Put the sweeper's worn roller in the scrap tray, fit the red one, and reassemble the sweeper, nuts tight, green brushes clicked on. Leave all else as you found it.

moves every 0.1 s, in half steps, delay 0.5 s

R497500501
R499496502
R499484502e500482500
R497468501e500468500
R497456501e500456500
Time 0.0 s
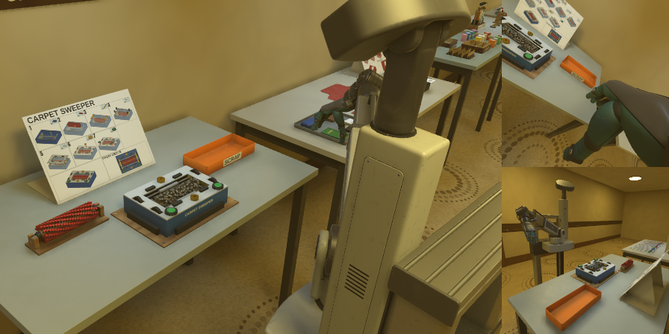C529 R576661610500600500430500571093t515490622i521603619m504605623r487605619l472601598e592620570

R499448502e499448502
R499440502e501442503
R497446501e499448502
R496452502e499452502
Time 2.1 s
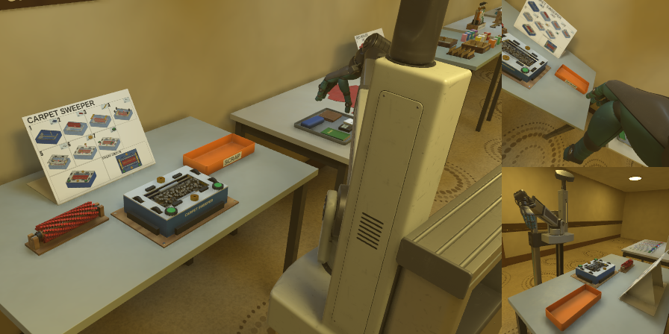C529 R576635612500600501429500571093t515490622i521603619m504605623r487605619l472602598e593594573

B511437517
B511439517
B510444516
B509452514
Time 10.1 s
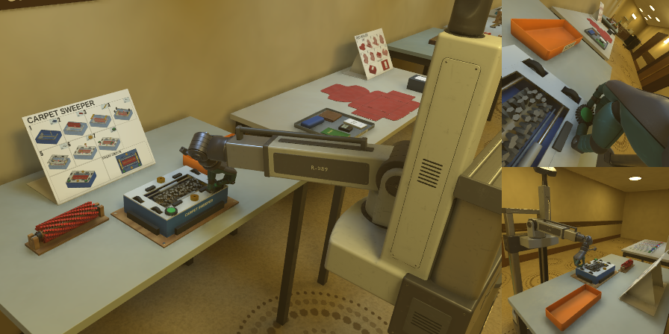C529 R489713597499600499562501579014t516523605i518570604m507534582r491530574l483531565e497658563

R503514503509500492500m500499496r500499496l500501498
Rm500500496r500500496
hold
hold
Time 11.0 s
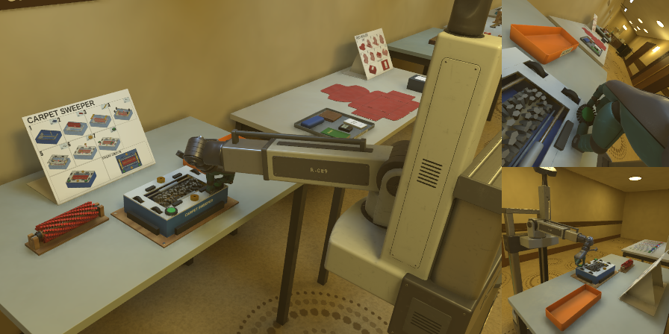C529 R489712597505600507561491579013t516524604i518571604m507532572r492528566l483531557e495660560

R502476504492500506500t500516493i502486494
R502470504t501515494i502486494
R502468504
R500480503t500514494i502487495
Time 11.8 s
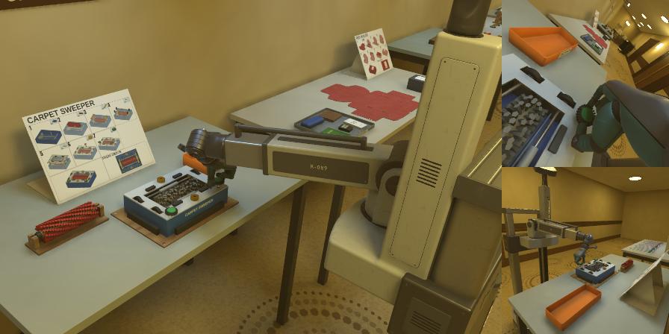C529 R489706598503600504562495578013t517523605i517571604m507532570r492528565l484531556e496653561

R496500499499498502500
R478500489499484502500i502487495
R456500475500466500500
R432498459500446500500
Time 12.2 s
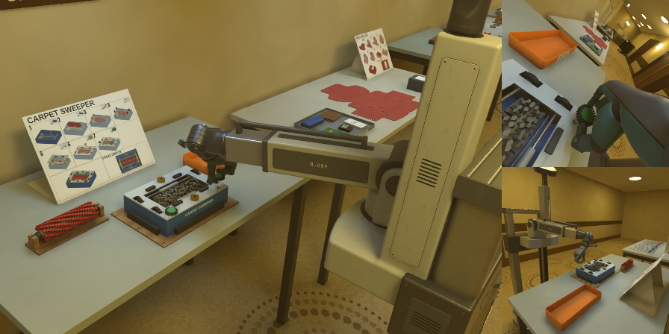C529 R489704598503600504562495578013t517523605i517571605m507532570r492528565l483531556e496653561

R414498449500434500500
R407498443500428500500
R407498443499426502500
R405498444499426502500
R404498443499426502500
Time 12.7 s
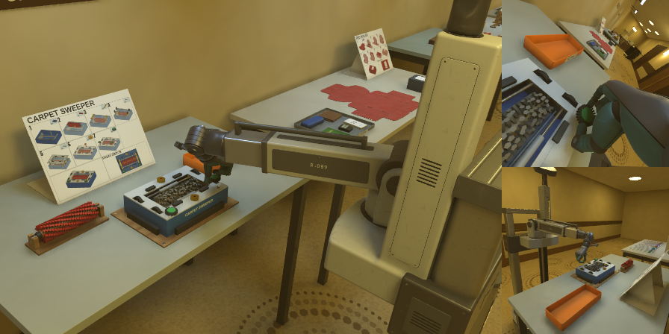C529 R480704592502600504542496591013t517523605i517571605m507532570r492528565l483531556e494652554

R405498444499426502500
R405498444497426503500
R405496444497426503500
R405496444499426504500
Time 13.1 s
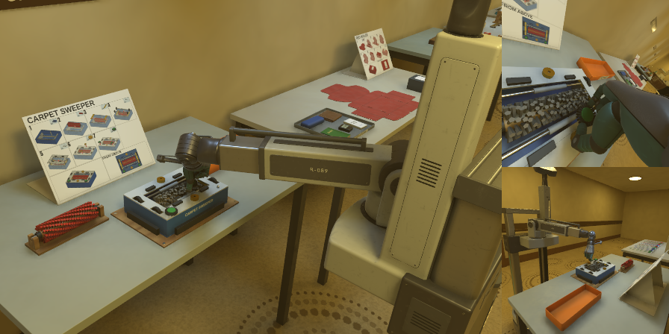C529 R463703581501600504496496600013t517523605i517571605m507532570r492528565l483531556e491652543

R407498446499428504500
R407498446499426502500
R419502453499426502500
R432510462497430503500t499513495
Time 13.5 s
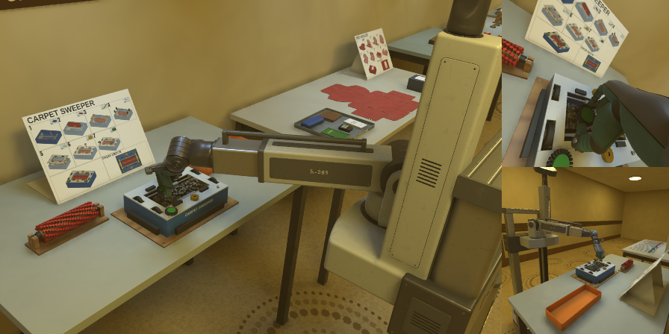C529 R442703569499600504445496583013t517523605i517571605m507532570r492528565l483531556e484651540

R444536470497452503500
R453566475497476503500
R473588485
R491594495499498502500
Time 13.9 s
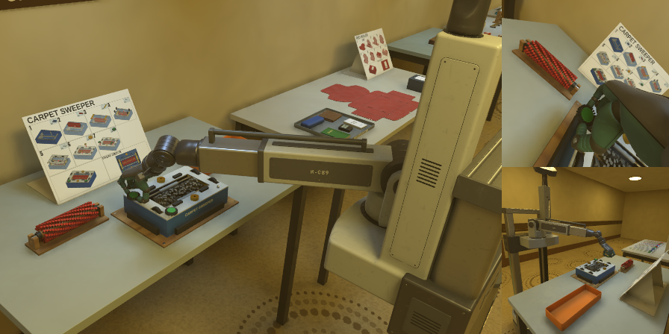C529 R422703556497600502410496543013t517523605i517571605m507532570r492528565l483531556e473651541

R499582502
R500564503
R502538501
R502518501t501510496i502490496
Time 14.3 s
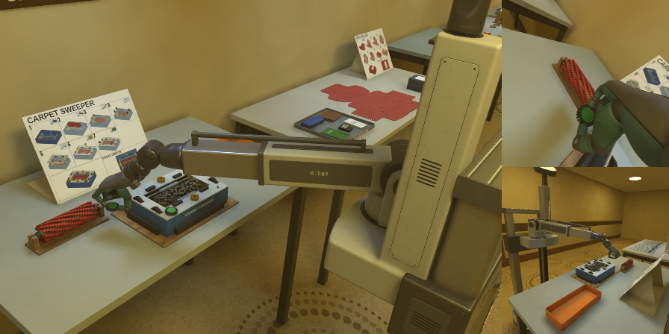C529 R411713550496600501401496515013t515523605i517571605m507532570r492528564l483531556e465662543

Rt500503499i500497499r500500499l500500501
Rt500499500i500501500r500500501l500500501
Rr500500499l501500500
Rt500499500r500500499l501500500
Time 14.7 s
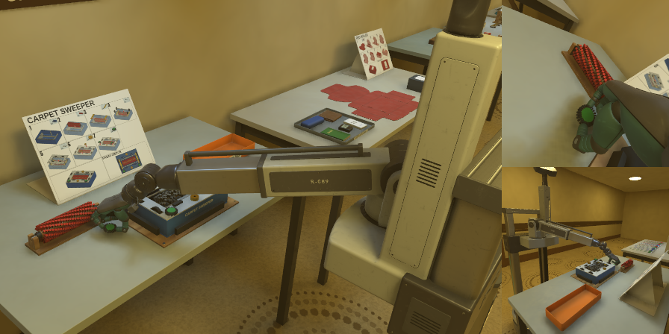C529 R411729549495600500401495515013t515523605i517571605m507532570r492528564l483531556e465675543

Ri500500499r500500499
Rt499497501i499503499
Rt499495502i499505500m500501505r500500503l500499503
Rt500496502i499505501m500502509l499500508
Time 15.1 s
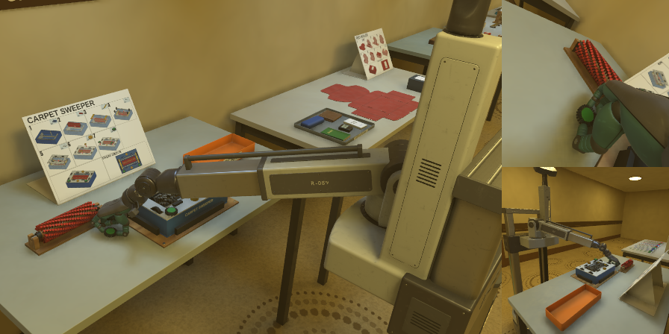C529 R411730549495600500401495515015t515522605i517573605m507532570r492528565l483531557e465675543

Rt501498501i499502501m500502509r499502507l499500507
Rt502500499m500503509r499501506l500502509
Rm500502507r500501505
Rm500502506r500501503l500501506
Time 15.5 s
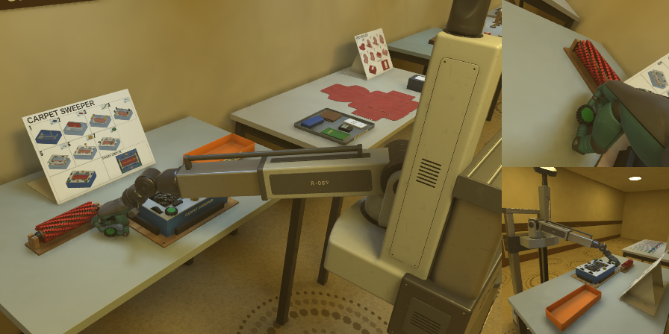C529 R411730549495600500401495515018t515520606i517575604m507532570r492528565l483531556e465675543

Rr500501503
Rl500501502
R500494503r500501502l500501502
R500470503
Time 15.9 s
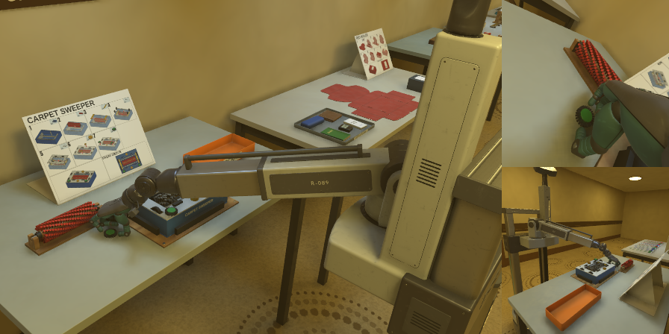C529 R411730549495600500401495515024t516518606i516578605m507535583r492530574l482531566e465675543

R502444501
R504420501
R509410502498498499500
R527414508498488499500
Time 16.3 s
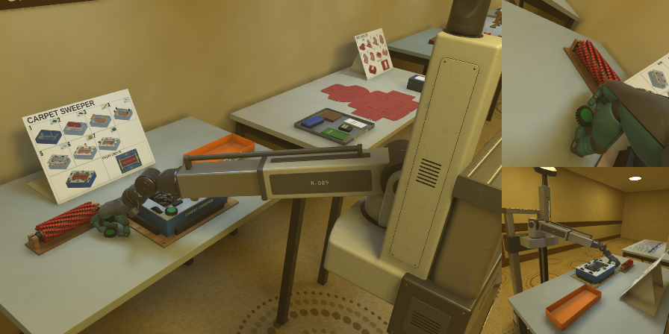C529 R411730549495600500401495515024t516518606i516578605m507536586r492531577l482532570e465675543

R549430511500476500500i500499500
R566456512501456498500
R578480514501438496500
R591496518501428496500
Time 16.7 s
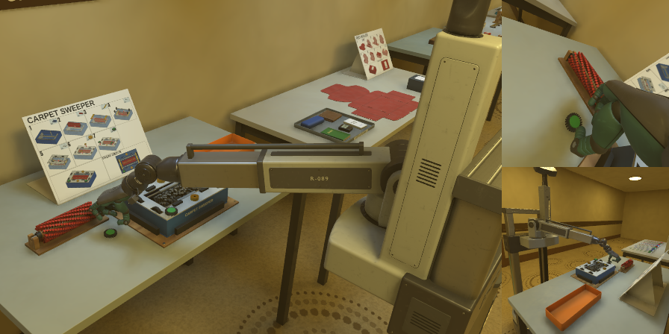C529 R412712549496600500401496513024t516518606i516578605m507536586r492531578l482532570e466661543

R599504520500428497500
R604508521498428496500
R601508518500430494500
R586506517501440496500
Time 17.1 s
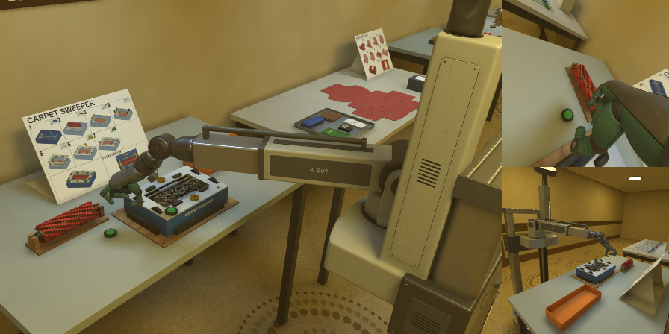C529 R427704552497600500403497477024t516518606i516577605m507536586r492531578l482532570e477652552

R565506514500456497500
R535504509498476496500
R513504506
R502502504500498497500
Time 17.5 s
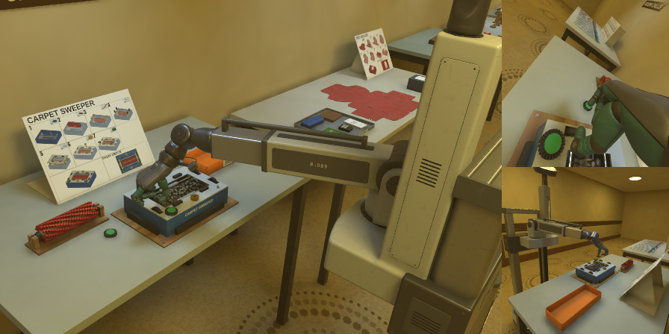C529 R446704555498600500423499436024t516518606i516577605m507536586r492531578l482532570e488652565

hold
R499504502
R500520503
R500536503
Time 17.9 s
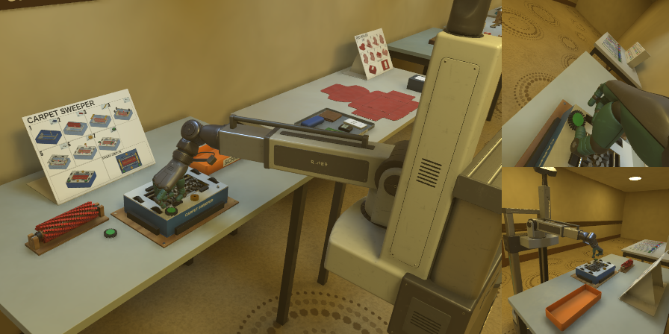C529 R455705556500600500438500421024t516518606i516577605m507536586r492531578l482532570e492652569

R500534503
R500524503
R500514503
R500510503
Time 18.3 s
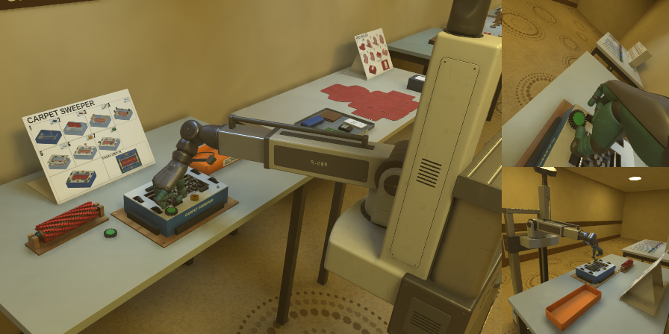C529 R455707556500600500438500421024t516518606i516577605m507536586r492531578l482532570e491654569

R499514502
R499516502t500501500i500498500
Rt501504498i501494500
R499516502t501508498i501491500
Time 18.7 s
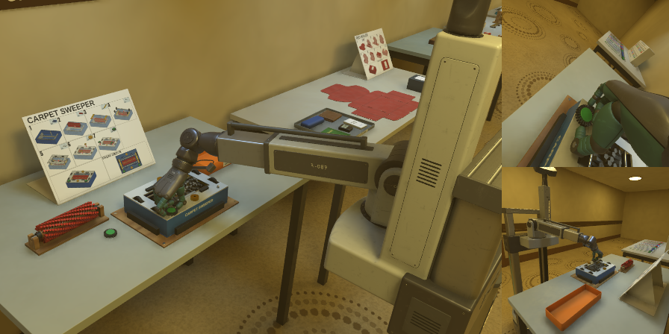C529 R455712557500600500438500421023t516518606i516577605m507536586r492531578l482532570e491658569

Rt501510499i501489501
Rt500501500i501489500
Rt501506498i501496499r500500499l501500500
R500516503501500498500t502519493i503484492m500498497r500499496l501499497
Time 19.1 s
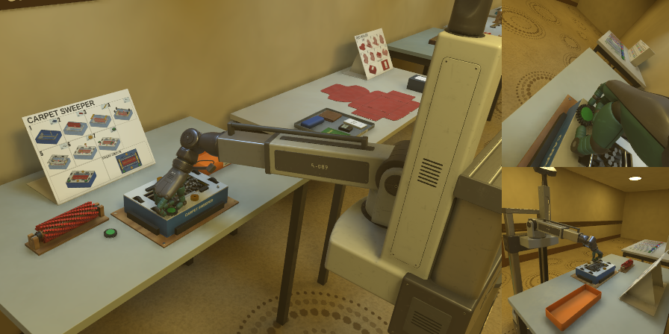C529 R455712557500600500438500421021t516520605i516577605m507536586r492531578l482532570e491659569

Rt504530486i506475484m500498496l502499496
Rt504532485i506472482m500498496r500499496
Rt504533484i506471482m500498496r500499496l502500496
Rm500498496r500499496l501499496
R502512501495500503500m500499496r500499496l501499496
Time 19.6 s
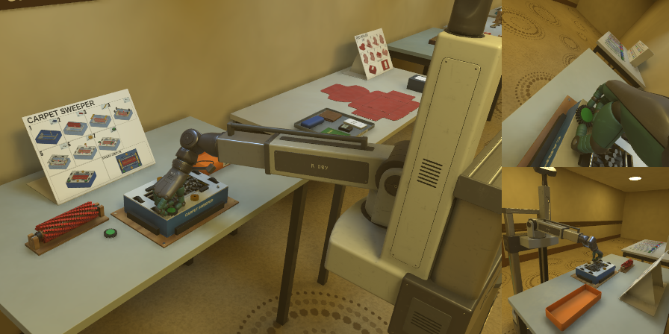C529 R455713556500600500438500421017t517522604i517572604m507536586r492531578l482532570e491659569

R502512501491500508500t504532483m500499496r500499496l501499496
R502510501488498511500i506471481m500499496r500499496l501500497
R499510502488498511500m500499496r500499496l501500497
R499510502491500508500m500499496r500499496
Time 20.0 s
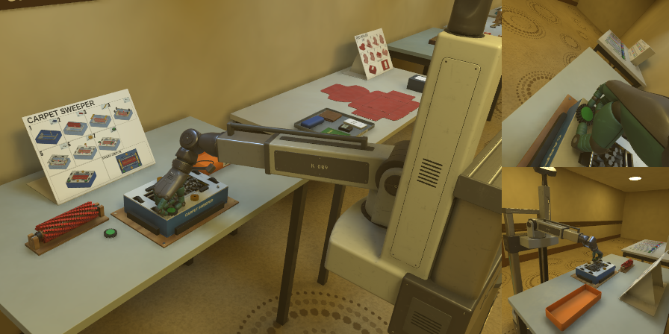C529 R455713557501600500438501422014t517524604i517572603m507534581r492530573l483531565e491659569

R500512500495500503500
Rm500500497r500500497l500501499
hold
Rt504530485i506473483m500501498r499500497l500501499
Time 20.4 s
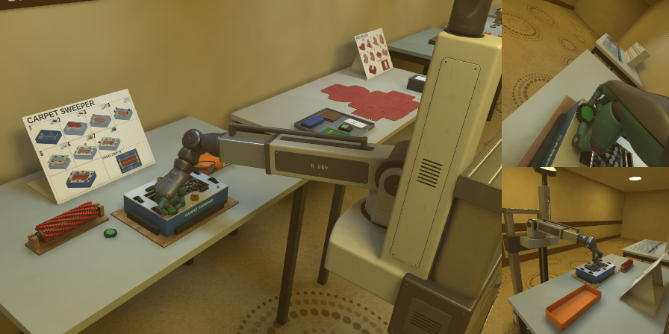C529 R455712557496600495438494422012t517524604i517572604m507532576r492529569l484530560e493660572

R498506499t504526488i505476487m500501498
R498500499t503521491i504480491r500501497
R500496500t502519492i503482493
R500490500t502518493i503484494
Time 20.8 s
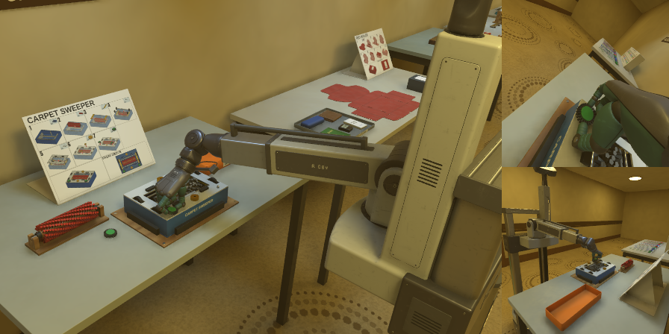C529 R455712557494600493438491422012t516524604i517572603m507532571r492528566l483531557e493661572

R500482500503500497500t502517493i502485494
R499476502508500494500t501512495i502490496
R499470502507500495500t501507497i501495499r499500499
R499468502
